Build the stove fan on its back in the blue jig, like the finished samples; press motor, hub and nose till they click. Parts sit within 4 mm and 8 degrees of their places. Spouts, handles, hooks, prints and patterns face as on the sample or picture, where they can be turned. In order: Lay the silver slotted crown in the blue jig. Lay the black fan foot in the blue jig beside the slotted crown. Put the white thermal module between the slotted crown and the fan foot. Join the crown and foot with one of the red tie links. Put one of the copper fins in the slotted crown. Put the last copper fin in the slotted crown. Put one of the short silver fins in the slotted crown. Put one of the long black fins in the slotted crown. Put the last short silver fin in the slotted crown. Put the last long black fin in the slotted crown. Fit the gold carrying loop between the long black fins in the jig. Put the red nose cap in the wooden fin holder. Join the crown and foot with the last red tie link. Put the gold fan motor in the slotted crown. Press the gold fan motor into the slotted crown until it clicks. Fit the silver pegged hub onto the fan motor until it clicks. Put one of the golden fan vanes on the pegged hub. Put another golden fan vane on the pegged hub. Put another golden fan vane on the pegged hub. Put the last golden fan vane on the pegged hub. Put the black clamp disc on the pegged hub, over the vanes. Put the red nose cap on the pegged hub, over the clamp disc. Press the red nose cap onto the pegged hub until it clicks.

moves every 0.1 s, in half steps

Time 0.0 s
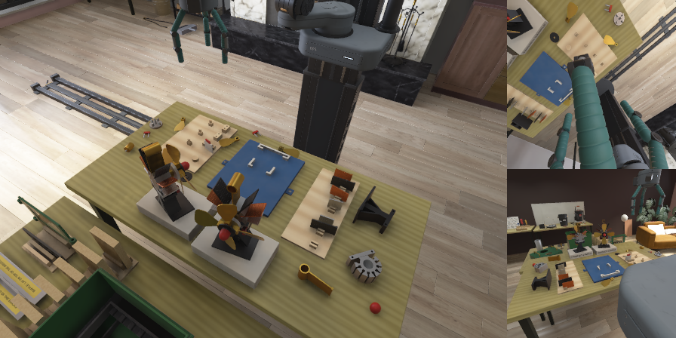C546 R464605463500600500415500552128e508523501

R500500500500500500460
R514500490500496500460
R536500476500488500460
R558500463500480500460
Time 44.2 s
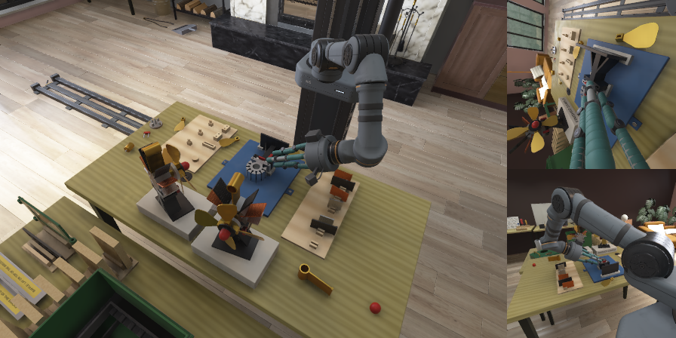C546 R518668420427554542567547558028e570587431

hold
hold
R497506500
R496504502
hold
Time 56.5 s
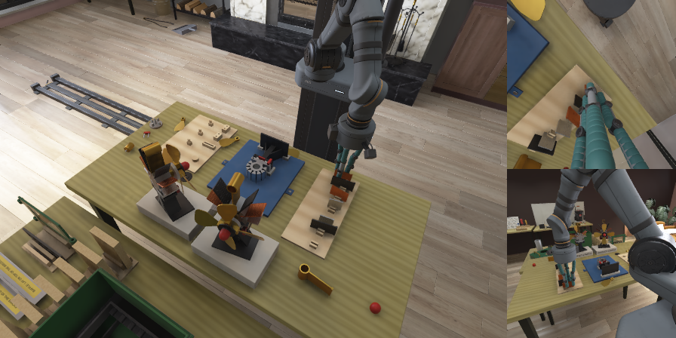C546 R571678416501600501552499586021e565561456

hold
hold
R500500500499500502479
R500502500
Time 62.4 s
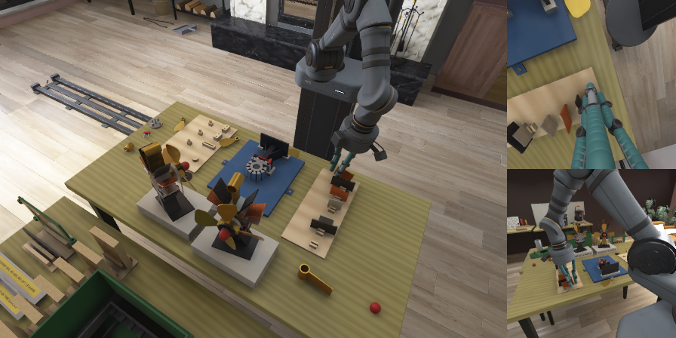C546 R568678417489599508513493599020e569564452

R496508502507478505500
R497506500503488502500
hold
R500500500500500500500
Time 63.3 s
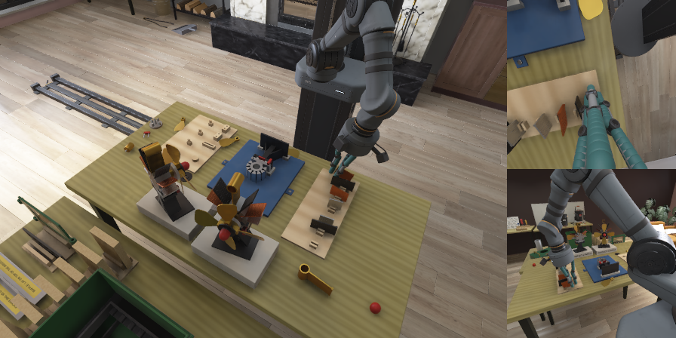C546 R568680417486598510503490599007e570565451

R500498500
hold
hold
hold
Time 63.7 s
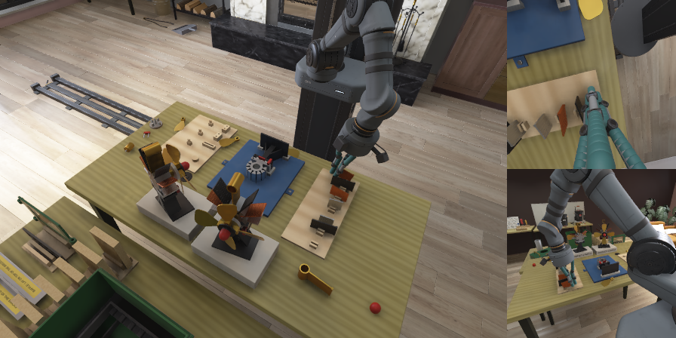C546 R568680417486598510503490599005e570565451

hold
hold
R502498501
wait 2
R504498498
R508498496
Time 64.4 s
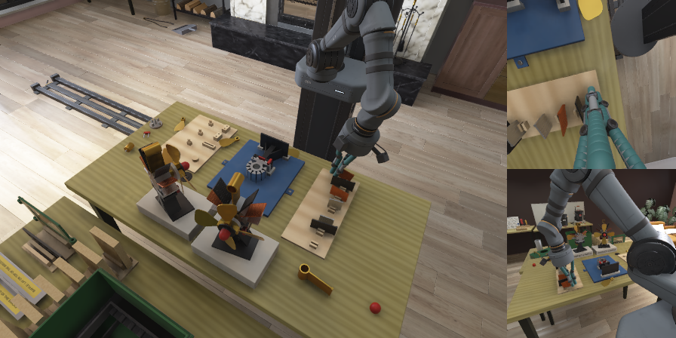C546 R568680417485598511503490599004e571565451

R511498495
R513498492
R516498491
R518500488
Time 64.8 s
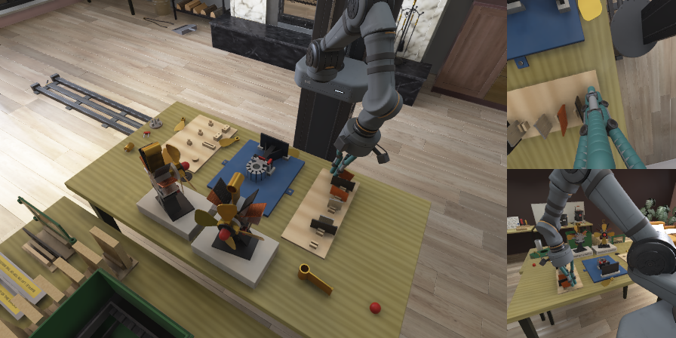C546 R568680417484598511504489599004e571565450

R520500489496498495500
R521500488496498492500
R522502489494498488500
R522504486490498486500
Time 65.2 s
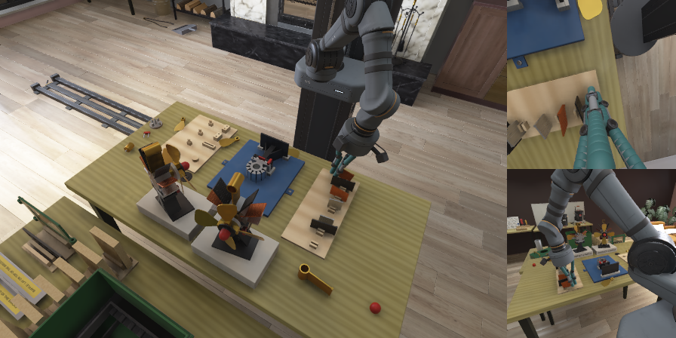C546 R568680417487599510503491600004e570565450

R524506487490500483500
R524506487490498483500
R525504486490498483500
R525504486490498486500
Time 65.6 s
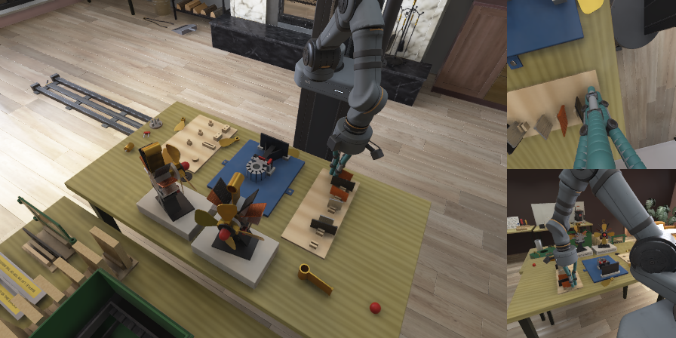C546 R567681417495600505503495600004e566564452

R525502486492498490500
hold
hold
R528496485500498500500
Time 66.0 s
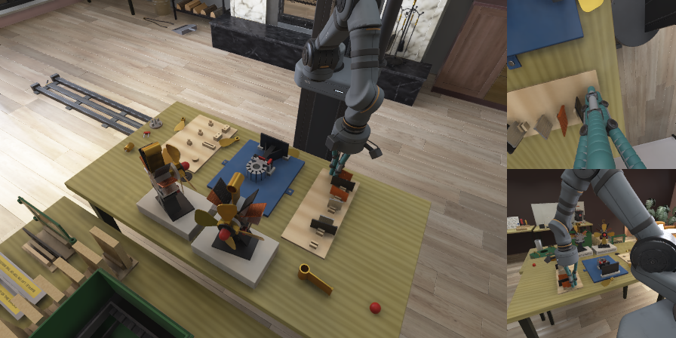C546 R567681417497600504504496600004e565563453

R530494482504498508500
R531492480505498511500
R533492481505498511500
R534492480505498511500
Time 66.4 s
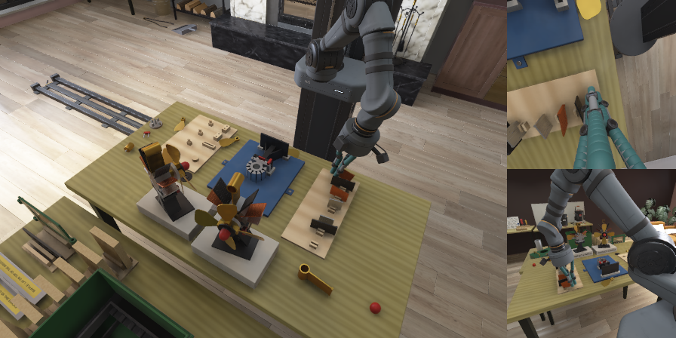C546 R568680417484598512505489599004e571565450

R535492478505498511500
R535492478505496511500
R538494478503496510500
R538494478503498507500
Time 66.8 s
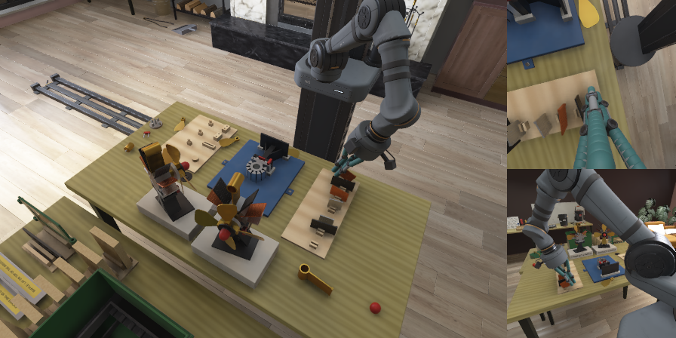C546 R569678417472594520507481598004e578570445

R538494478501498506500
hold
hold
hold
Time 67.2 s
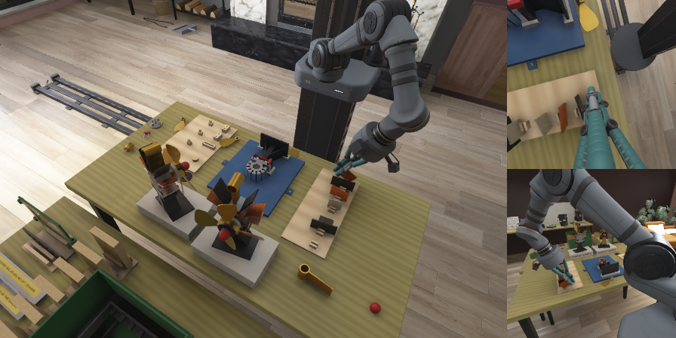C546 R569677416467592522508479598004e582572443

hold
R533508481490496483500
R530512482486496475500
R530514482483498471500
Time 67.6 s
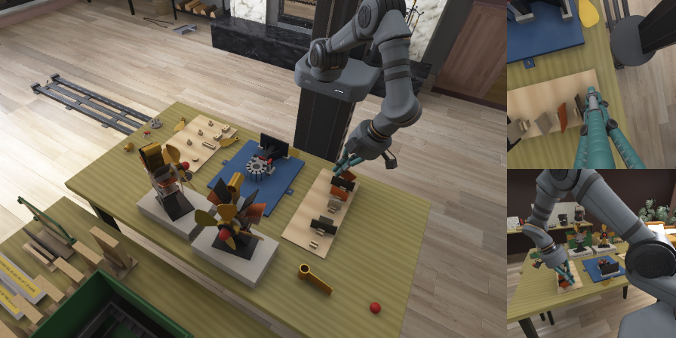C546 R569678417475595518506483598004e579570445

R530516482482498470500
R531516483482496470500
R533516481483498471500
R533514481484498474500
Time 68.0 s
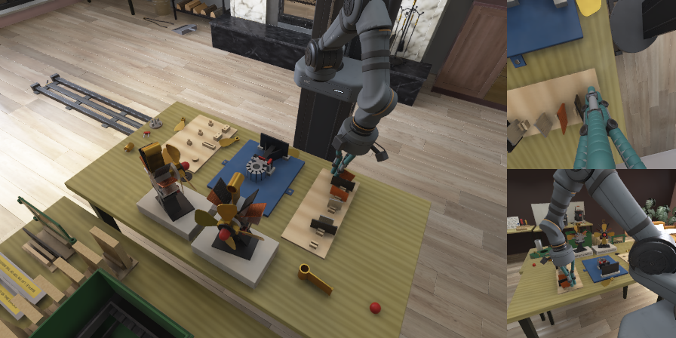C546 R568680417491599507504493600004e570565451

R533512481486496478500
R534508480491496484500
hold
R534504480
